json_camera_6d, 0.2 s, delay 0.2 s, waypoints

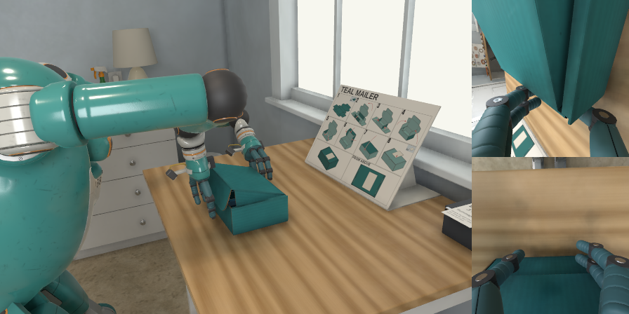R -80 131 1062, 17 91 37, -37 -29 88, 79, tips 0 -49 146, 12 48 146, -12 47 146. L 85 68 1184, 32 84 -44, -19 52 84, 27, tips 0 23 145, 12 -21 146, -12 -22 146. Base. Camera 524, -7 -94 -34
{"right": {"position": [-0.080, 0.131, 1.062], "rotation": [-0.915, 0.285, -0.287, -0.368, -0.292, 0.883], "gripper": 0.079, "thumb": [0.000, -0.049, 0.146], "index": [0.012, 0.048, 0.146], "middle": [-0.012, 0.047, 0.146]}, "left": {"position": [0.085, 0.068, 1.184], "rotation": [-0.928, 0.188, -0.322, -0.186, 0.516, 0.836], "gripper": 0.027, "thumb": [0.000, 0.023, 0.145], "index": [0.012, -0.021, 0.146], "middle": [-0.012, -0.022, 0.146]}, "base": [0.000, 0.000, 0.000]}

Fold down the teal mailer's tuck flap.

{"right": {"position": [-0.079, 0.106, 1.054], "rotation": [-0.915, 0.307, -0.261, -0.354, -0.300, 0.886], "gripper": 0.079, "thumb": [0.000, -0.050, 0.146], "index": [0.012, 0.048, 0.147], "middle": [-0.012, 0.048, 0.146]}, "left": {"position": [0.083, 0.070, 1.184], "rotation": [-0.927, 0.188, -0.324, -0.190, 0.509, 0.839], "gripper": 0.028, "thumb": [0.000, 0.023, 0.145], "index": [0.012, -0.022, 0.146], "middle": [-0.012, -0.022, 0.146]}, "base": [0.000, 0.000, 0.000]}
